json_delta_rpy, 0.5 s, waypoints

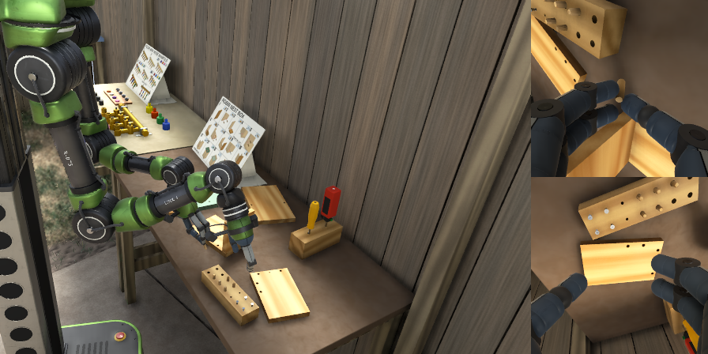R 510 -363 1064, 22 18 -96, -18 97 14, 55, tips 0 -37 145, 12 35 147, -12 35 146. L 441 -119 940, 46 -46 -76, -39 66 -64, 1, tips 0 10 145, 12 -9 147, -12 -8 146. Base. Camera 257 -1195 1781, 28 83 -48, 96 -26 11

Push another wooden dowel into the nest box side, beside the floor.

{"right": {"position": {"x": -0.1, "y": 0.0, "z": 0.0}, "rotation": {"roll": 0.1, "pitch": 0.0, "yaw": 0.0}, "grip": 0.44, "thumb": {"thumb_x": 0.0, "thumb_y": -0.2, "thumb_z": 0.0}, "index": {"index_x": 0.0, "index_y": -0.3, "index_z": 0.0}, "middle": {"middle_x": 0.0, "middle_y": -0.2, "middle_z": 0.0}}, "left": {"position": {"x": 4.6, "y": 10.1, "z": -11.5}, "rotation": {"roll": 14.0, "pitch": -2.1, "yaw": -34.6}, "grip": 0.00, "thumb": {"thumb_x": 0.0, "thumb_y": -0.8, "thumb_z": -0.4}, "index": {"index_x": 0.0, "index_y": 0.8, "index_z": -0.6}, "middle": {"middle_x": 0.0, "middle_y": -0.1, "middle_z": 0.0}}, "base": {"forward": -0.1, "left": -0.2, "turn_left": 0.0}}
